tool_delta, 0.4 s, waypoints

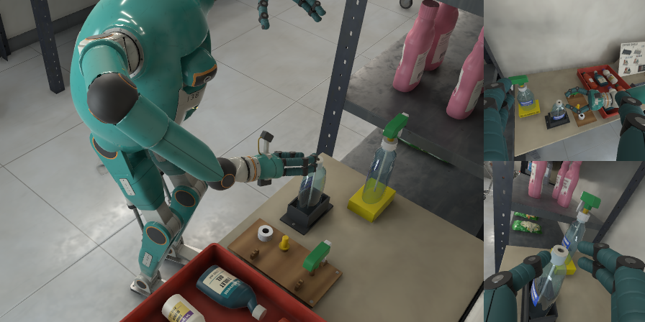R 200 872 968, 86 19 48, 51 -39 -77, 33, tips 0 -26 145, 12 25 146, -12 25 146. L 148 597 1141, 44 42 -79, -86 -5 -50, 126, tips 0 75 145, 12 -74 147, -12 -74 147. Base. Camera 1090, 4 68 74, 100 -6 0

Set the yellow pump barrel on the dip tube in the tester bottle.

R449568415484462501499t500500500i500499500m500500500 L500500500 B500500500
